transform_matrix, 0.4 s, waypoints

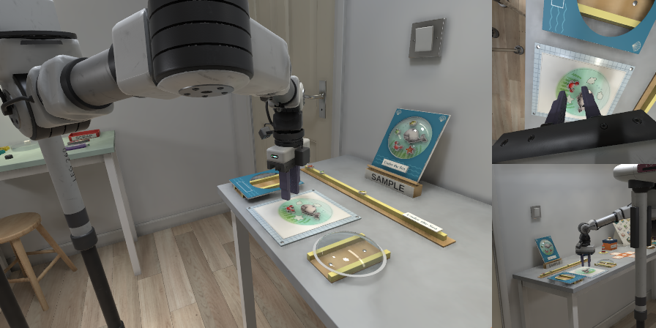R 663 119 55, 0 0 -100, 67 74 0, 29. Base. Camera 564 -495 357, 0 94 -34, 100 -3 -8
matrix: -0.739 0.674 0.004 0.663 0.674 0.739 0.002 0.119 -0.001 0.004 -1.000 0.055; gripper: 0.029
base: 0.000 0.000 0.000

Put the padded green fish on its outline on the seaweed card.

matrix: -0.361 0.933 0.002 0.717 0.933 0.361 0.002 0.195 0.002 0.002 -1.000 0.057
